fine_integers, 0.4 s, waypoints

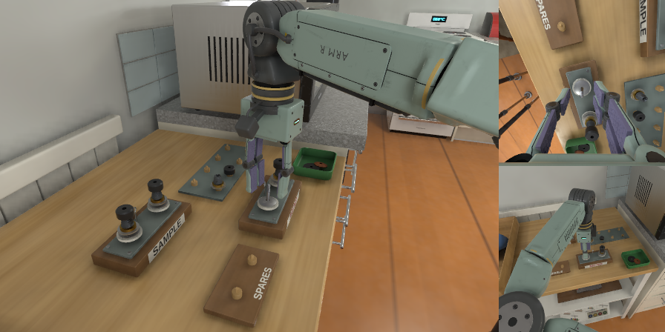R 706 79 81, 0 0 -100, 95 -31 0, 40. Camera 620 544 369, 22 -85 -48, -97 -26 1
70558,7928,8051,-25384,-18509,2,4030

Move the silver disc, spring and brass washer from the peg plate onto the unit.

72907,6597,11840,-25384,-18489,7,4028
